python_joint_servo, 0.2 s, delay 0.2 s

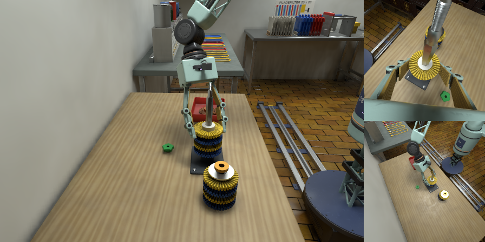R joints -8 56 87 40 53 -133, 839 292 131, -20 49 -85, 93 38 0, 97. Torso joints 157. Camera 876 1003 561, 6 -87 -49, -100 -6 -2
arm.servo_j([-0.142, 0.985, 1.511, 0.702, 0.925, -2.326])
arm.gripper.move(0.097)
torso.move(0.157)

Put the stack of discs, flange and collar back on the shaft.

arm.servo_j([-0.144, 0.984, 1.513, 0.702, 0.924, -2.325])
arm.gripper.move(0.116)
